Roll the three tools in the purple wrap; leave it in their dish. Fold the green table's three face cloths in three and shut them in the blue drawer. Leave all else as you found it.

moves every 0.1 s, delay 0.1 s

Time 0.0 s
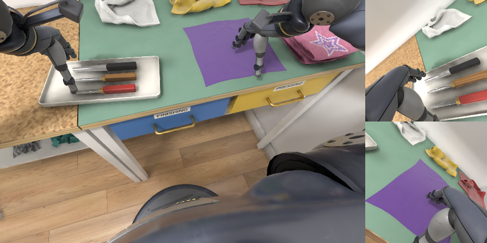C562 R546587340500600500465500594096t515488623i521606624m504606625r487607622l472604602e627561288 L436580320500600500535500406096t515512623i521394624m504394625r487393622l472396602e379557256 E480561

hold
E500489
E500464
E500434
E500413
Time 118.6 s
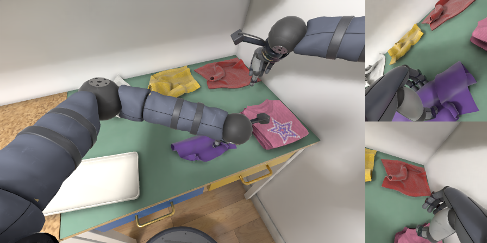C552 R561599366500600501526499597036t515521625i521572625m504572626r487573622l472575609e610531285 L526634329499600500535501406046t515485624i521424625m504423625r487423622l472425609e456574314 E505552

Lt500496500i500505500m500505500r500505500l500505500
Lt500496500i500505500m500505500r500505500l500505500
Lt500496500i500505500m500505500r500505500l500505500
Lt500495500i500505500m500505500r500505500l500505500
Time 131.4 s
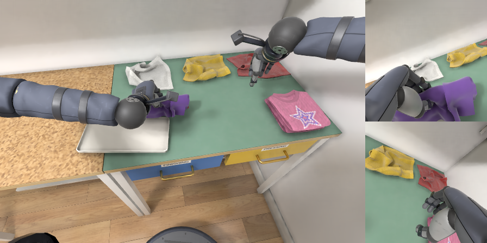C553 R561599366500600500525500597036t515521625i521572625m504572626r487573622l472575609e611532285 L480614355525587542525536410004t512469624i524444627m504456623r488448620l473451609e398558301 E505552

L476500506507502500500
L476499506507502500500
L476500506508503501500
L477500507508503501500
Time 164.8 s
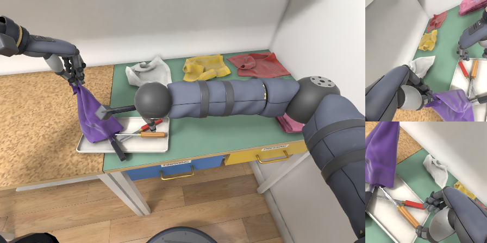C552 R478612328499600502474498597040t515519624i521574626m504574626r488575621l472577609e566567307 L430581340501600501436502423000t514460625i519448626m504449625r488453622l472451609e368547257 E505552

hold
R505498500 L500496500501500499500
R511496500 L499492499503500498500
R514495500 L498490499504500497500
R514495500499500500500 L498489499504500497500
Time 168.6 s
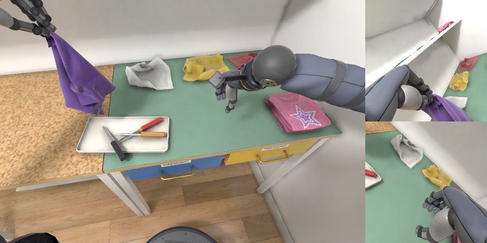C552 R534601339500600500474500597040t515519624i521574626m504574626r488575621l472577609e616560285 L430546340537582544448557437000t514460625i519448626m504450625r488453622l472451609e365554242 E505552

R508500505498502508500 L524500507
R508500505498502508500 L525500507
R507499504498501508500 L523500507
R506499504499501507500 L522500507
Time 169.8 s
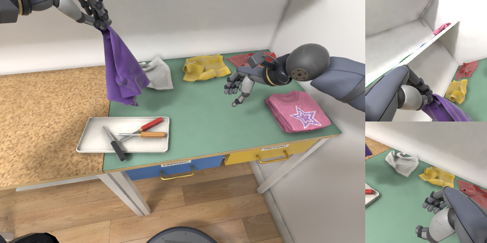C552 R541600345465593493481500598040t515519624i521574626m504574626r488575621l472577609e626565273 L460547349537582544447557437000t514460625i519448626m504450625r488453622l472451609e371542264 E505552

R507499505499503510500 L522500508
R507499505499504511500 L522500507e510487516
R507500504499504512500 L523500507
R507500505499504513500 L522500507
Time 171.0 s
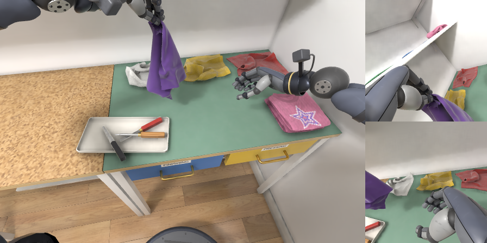C552 R547599351423564501500499600040t515519624i521574626m504574626r488575621l472577609e631573261 L488548359537582544447557437000t514460625i519448626m504450625r488453622l472451609e386532286 E505552

R503500503500503508500 L512501504
R501500501 L504501501
hold
hold
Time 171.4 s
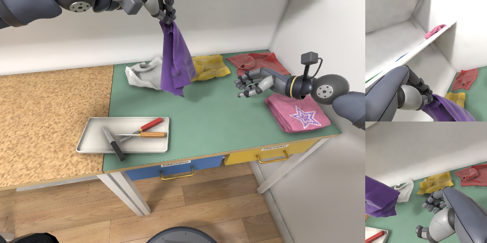C552 R548599353416555504505500600040t515519624i521574626m504574626r488575621l472577609e631575259 L494549361536582544447557437000t514460625i519448626m504450625r488453622l472451609e391531290 E505552

hold
hold
hold
hold
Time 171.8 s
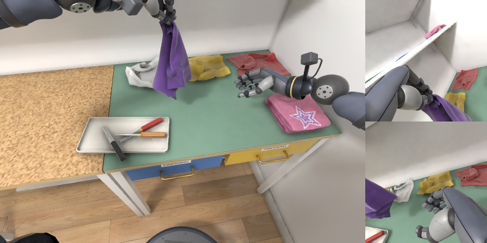C552 R548599353416555504505500600040t515519624i521574626m504574626r488575621l472577609e631575259 L494549361537582544447557437000t514460625i519448626m504450625r488453622l472451609e391531290 E505552

L499499500
hold
hold
hold
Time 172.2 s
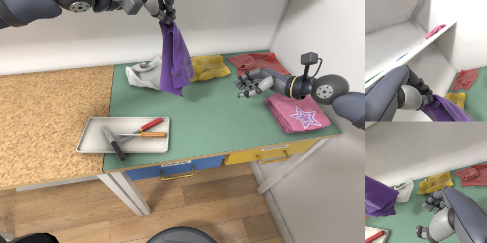C552 R548599353416555504505500600040t515519624i521574626m504574626r488575621l472577609e632575259 L493549361537582544447557437000t514460625i519448626m504450625r488453622l472451609e391531290 E505552

hold
hold
hold
hold
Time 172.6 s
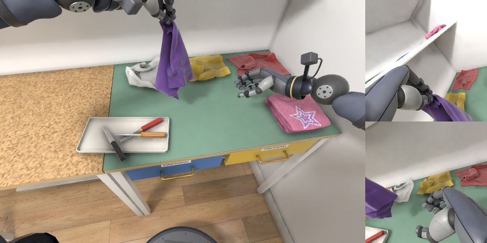C552 R548599353416555504505500600040t515519624i521574626m504574626r488575621l472577609e632575259 L493549361537582544447557437000t514460625i519448626m504450625r488453622l472451609e391531290 E505552

hold
hold
hold
hold
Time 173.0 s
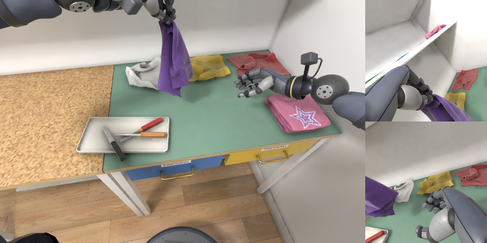C552 R548599353416555504505500600040t515519624i521574626m504574626r488575621l472577609e632575259 L493549361537582544447557437000t514460625i519448626m504450625r488453622l472451609e391531290 E505552

hold
hold
hold
hold
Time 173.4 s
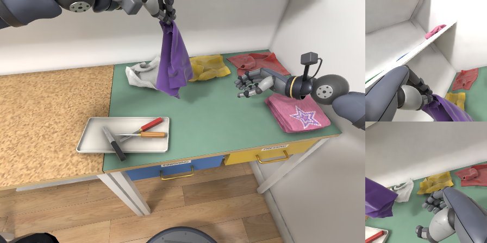C552 R548599353416555504505500600040t515519624i521574626m504574626r488575621l472577609e632575259 L493549361537582544447557437000t514460625i519448626m504450625r488453622l472451609e391531290 E505552

hold
hold
hold
hold
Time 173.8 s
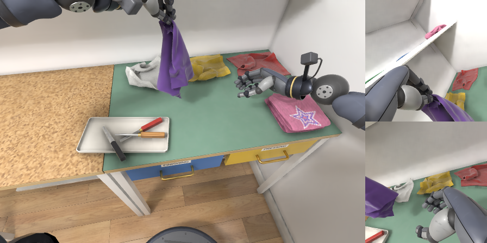C552 R548599353416555504505500600040t515519624i521574626m504574626r488575621l472577609e632575259 L493549361537582544447557437000t514460625i519448626m504450625r488453622l472451609e391531290 E505552

hold
hold
hold
hold
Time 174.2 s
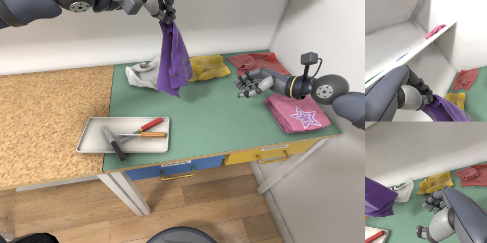C552 R548599353416555504505500600040t515519624i521574626m504574626r488575621l472577609e632575259 L493549361537582544447557437000t514460625i519448626m504450625r488453622l472451609e391531290 E505552

hold
hold
hold
hold
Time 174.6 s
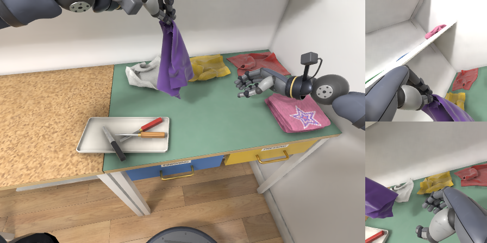C552 R548599353416555504505500600040t515519624i521574626m504574626r488575621l472577609e632575259 L493549361537582544447557437000t514460625i519448626m504450625r488453622l472451609e391531290 E505552

hold
hold
hold
hold
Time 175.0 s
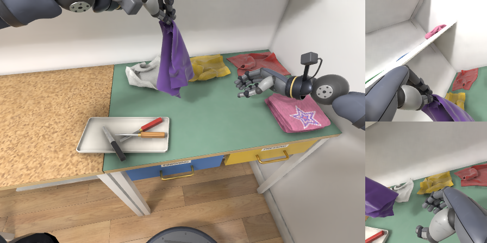C552 R548599353416555504505500600040t515519624i521574626m504574626r488575621l472577609e632575259 L493549361537582544447557437000t514460625i519448626m504450625r488453622l472451609e391531290 E505552

hold
hold
R499499498500502500500t500502500i500497500m500497500r500499500l500498500 L502500500499495500500
R498498497500504500500t500503499i500497499m500498499r500497500l500497500 L503500500498489500500
R497497497500504500500t501510499i499494499m500497499 L504500500498487500500
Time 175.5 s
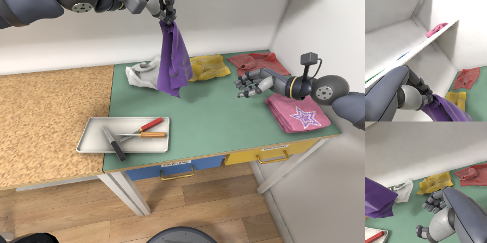C552 R548599352417555506508500600036t515521624i521572625m504572625r488574621l472575609e632574259 L494549361533583545452556432000t514460625i519448626m504450625r488453622l472451609e392531291 E505552

R497498498500504501500t500503500i500498500 L504499500498487499500
R497498498500505501500t501507499i500496500m500497500 L504499500498487499500
R497498497500505500500t500496500i500502500m500500501 L504499501498487500500
R497498497500504500500i500503500e502497498 L504499501498487500500
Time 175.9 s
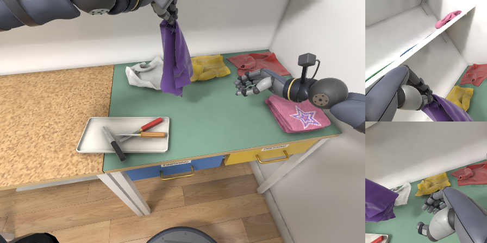C553 R547598352417554511514500599026t516527623i521568625m504570625r488572621l472574609e632574258 L495549362526584548466554424000t514460625i519448626m504450625r488453622l472451609e396529294 E505552

R498498497500504500500t499495501 L504499500497487500500
R498498497500505501500m500501500 L503499500497487500500e518487507
R497498497500505501500 L503500501498487500500
R497498498500505500500 L504500500498487500500
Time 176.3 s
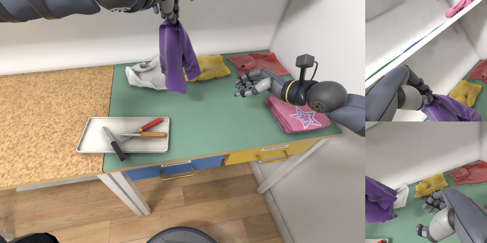C552 R546597351417553518521500598034t515522624i521571625m504571626r488572621l472574609e633574257 L496549362515586549484551416000t514460625i519448626m504450625r488453622l472451609e406524299 E505552

R497497498501504500500 L504500500498488500500
R497498498500504500500 L504499501498488500500
R497498497500505501500 L504500501497487500500
R497498497500505501500 L504500501497487500500e524489505
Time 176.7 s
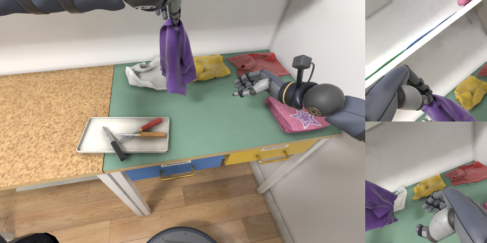C552 R545596350419553524528500596034t515522624i521571625m504572626r488572621l472574609e632577256 L498549362506588548500548412000t514460625i519448626m504450625r488453622l472451609e415520302 E505552

R497497497500504500500 L504499501498487500500
R498498498501504500500 L504499500498487500500
R497498498501505501500 L504500501498487500500
R497498498500505501500 L503500501497487500500
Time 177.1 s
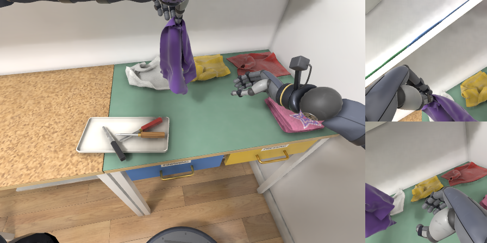C552 R544595349420552530535500594034t515522624i521571625m504572626r488572621l472574609e632579256 L499549363498589545518545412000t514460625i519447626m504450625r488453622l472451609e425517304 E505552

R497497498500505500500 L503500501497487500500
R497498497500504500500 L504500501498487500500
R497498497500504501500 L504500501498488501500
R497498497500505501500 L504500501498488501500
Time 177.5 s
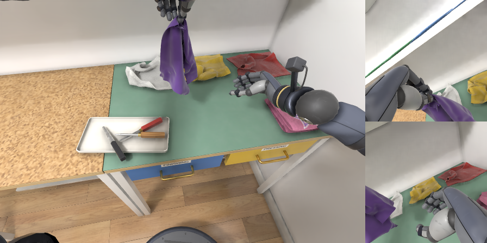C552 R542594348422551535541500591034t515522624i521571625m504572626r488572621l472574609e630581257 L500549363489591540534541416000t514460625i519447626m504450625r488453622l472451609e435516306 E505552

R497498498500505500500 L503500501498487500500e523496501
R497498498500504500500 L503500501497487500500
R497498498500504500500 L503499501498487500500e524493497
R497498497501505500500 L504500501498487500500e524490494
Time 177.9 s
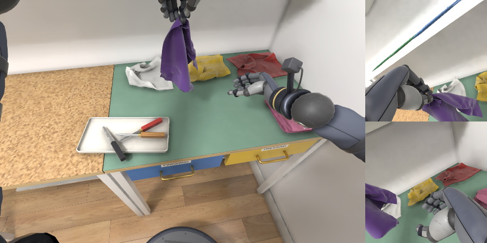C552 R541593348425551541547500588034t515522624i521571625m504572626r488572621l472574609e629584258 L501549363482592534550538423000t514460625i519447626m504450625r488453622l472451609e445514306 E505552

R497497497501505501500 L504499501498487500500e524490493
R497498497500505501500 L503499501498487500500e523496496
R496498498500504500500 L503499502498488499500
R496498498500504500500 L503500502497488499500
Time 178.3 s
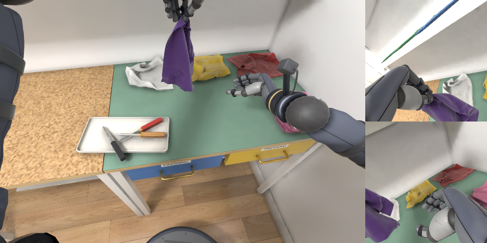C552 R540592347427550546553500585034t515522624i521571625m504572626r488572621l472574609e627586259 L503549364477593528563536431000t514460625i519447626m504450625r488453622l472451609e453512304 E505552

R497498498500504501500 L503500502498488500500
R499499498500503501500 L502500500499493500500
R500499499
hold
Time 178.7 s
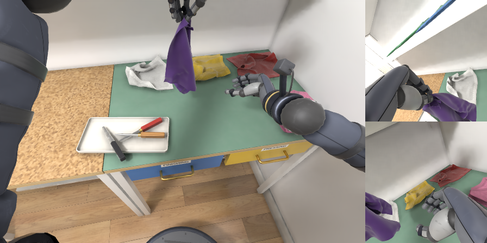C552 R540592346429550550557500582034t515522624i521571625m504572626r488572621l472574609e626588261 L503549364474594522572534439000t514460625i519447626m504450625r488453622l472451609e461514304 E505552

L499500500500500500500
hold
hold
hold
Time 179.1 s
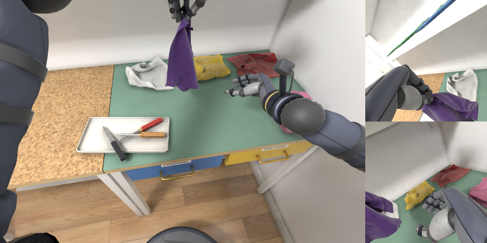C552 R540592346429550550557500582034t515522624i521571625m504572626r488572621l472574609e626588261 L504549364474594522572534439000t514460625i519447626m504450625r488453622l472451609e461514304 E505552

L500499500
hold
hold
hold
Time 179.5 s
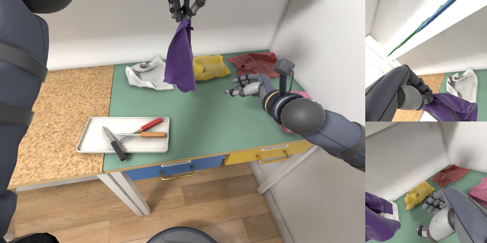C552 R540592346429550550557500582034t515522624i521571625m504572626r488572621l472574609e626588261 L504549364474594522572534439000t514460625i519447626m504450625r488453622l472451609e461514304 E505552

hold
hold
hold
hold
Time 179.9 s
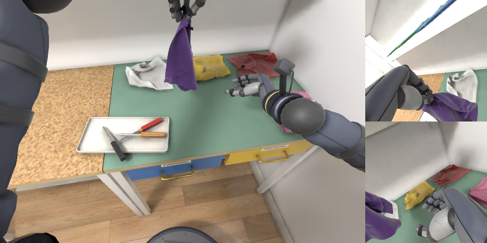C552 R540592346429550550557500582034t515522624i521571625m504572626r488572621l472574609e626588261 L504549364474594522572534439000t514460625i519447626m504450625r488453622l472451609e461514304 E505552

hold
hold
hold
hold
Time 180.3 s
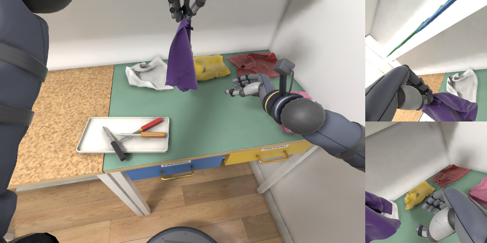C552 R540592346429550550557500582034t515522624i521571625m504572626r488572621l472574609e626588261 L504549364474594522572534439000t514460625i519447626m504450625r488453622l472451609e461514304 E505552

hold
hold
hold
hold
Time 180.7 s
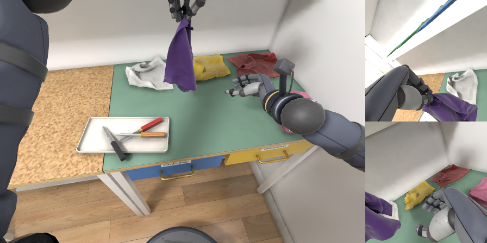C552 R540592346429550550557500582034t515522624i521571625m504572626r488572621l472574609e626588261 L504549364474594522572534439000t514460625i519447626m504450625r488453622l472451609e461514304 E505552

hold
hold
hold
hold
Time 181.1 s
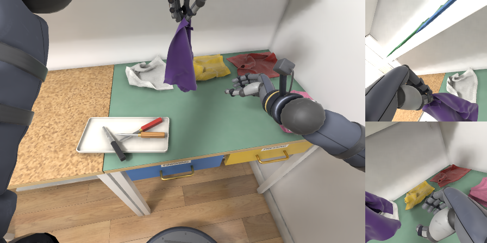C552 R540592346429550550557500582034t515522624i521571625m504572626r488572621l472574609e626588261 L504549364474594522572534439000t514460625i519447626m504450625r488453622l472451609e461514304 E505552

hold
hold
hold
hold
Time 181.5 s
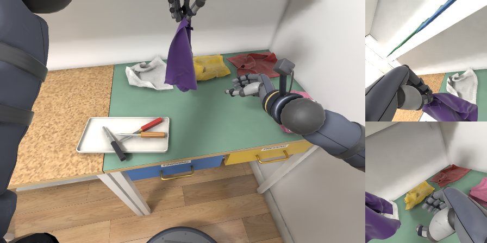C552 R540592346429550550557500582034t515522624i521571625m504572626r488572621l472574609e626588261 L504549364474594522572534439000t514460625i519447626m504450625r488453622l472451609e461514304 E505552

hold
hold
hold
hold
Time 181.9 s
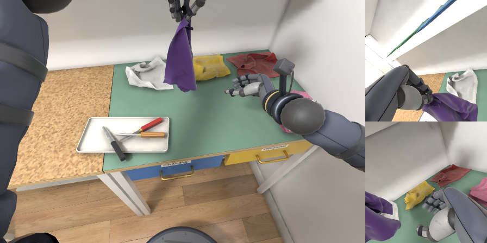C552 R540592346429550550557500582034t515522624i521571625m504572626r488572621l472574609e626588261 L504549364474594522572534439000t514460625i519447626m504450625r488453622l472451609e461514304 E505552

hold
hold
hold
hold
